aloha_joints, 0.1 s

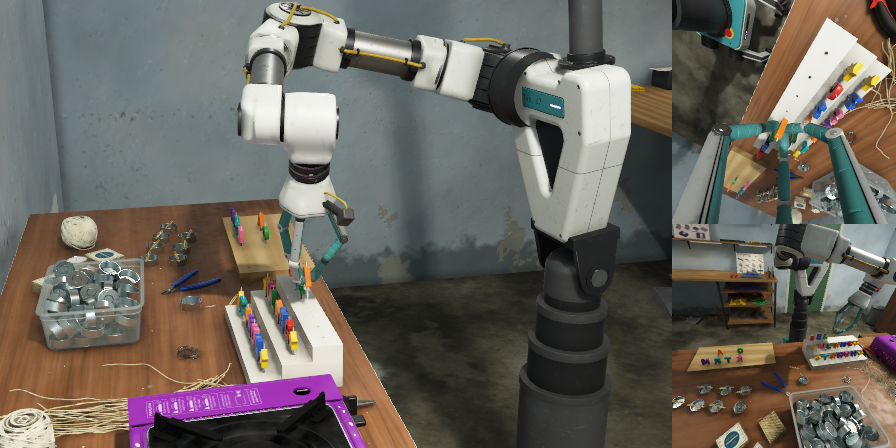R joints 112 18 -108 93 -80 96 -102, 485 -52 125, -6 -34 -94, 99 -12 -2, 4, tips 0 -14 198, 3 3 199, -5 4 198. Torso joints 258. Base. Camera 894 1190 647, -33 -89 -31, -94 35 0
[1.946, 0.311, -1.884, 1.626, -1.388, 1.683, -1.777, 0.02, 0.000, -0.014, 0.198, 0.003, 0.003, 0.199, -0.005, 0.004, 0.198, 0.258, 0.000, 0.000, 0.000]

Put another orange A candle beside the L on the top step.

[1.940, 0.313, -1.887, 1.630, -1.396, 1.675, -1.778, 0.00, 0.000, -0.004, 0.195, -0.008, -0.005, 0.193, 0.006, -0.003, 0.193, 0.258, 0.000, 0.000, 0.000]
